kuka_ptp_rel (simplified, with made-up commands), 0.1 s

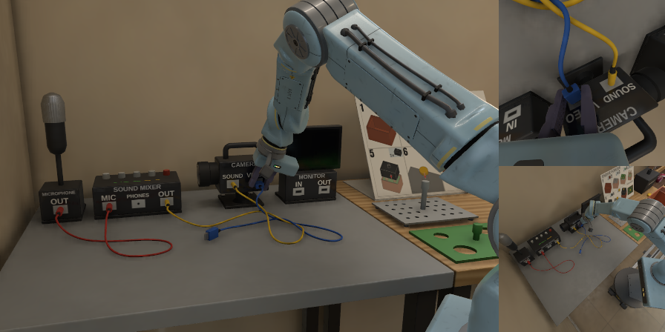R joints 7 52 -36 87 56 49 -45, 661 -274 71, 46 1 -89, 63 71 33, 22. Torso joints 453. Camera 63 598 372, 56 -79 -24, -82 -58 0

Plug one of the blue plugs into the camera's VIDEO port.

PTP_REL {A1 -1.97, A2 0.93, A3 -2.27, A4 -0.82, A5 -3.05, A6 -0.12, A7 2.73}
GRIP(0.0)
